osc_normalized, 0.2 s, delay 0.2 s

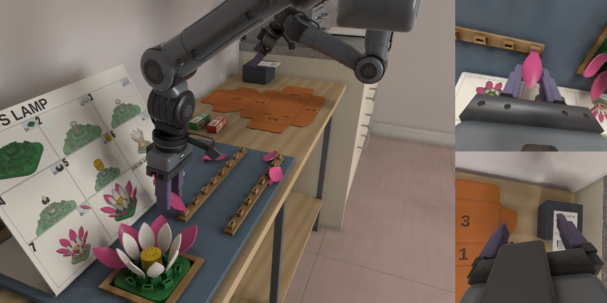R 494 -309 133, 60 -11 -79, 27 -90 33, 94. L 275 583 55, 11 1 -99, -9 100 0, 35. Base. Camera -158 1121 512, 43 -78 -46, -88 -48 0

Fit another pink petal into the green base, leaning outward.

[0.000, 0.000, 0.000, 0.000, 0.000, 0.000, -1.00, 0.001, 0.000, 0.056, 0.000, 0.000, 0.000, 0.38, 0.000, 0.000, 0.000]
